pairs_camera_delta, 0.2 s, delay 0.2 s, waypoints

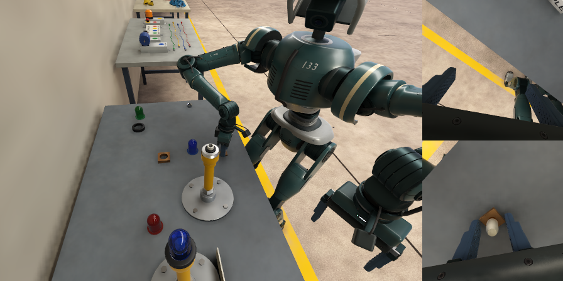R 57 43 953, -4 74 67, -27 63 -73, 39. L 271 204 451, -4 75 66, -57 -56 60, 110. Base. Camera 684, 4 -75 -66

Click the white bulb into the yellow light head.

R: position x=+0 y=+0 z=+0 rotation rx=+0.2 ry=+0.4 rz=+0.2 grip=-29 | base forward=+0 left=+0 turn_left=+0.0
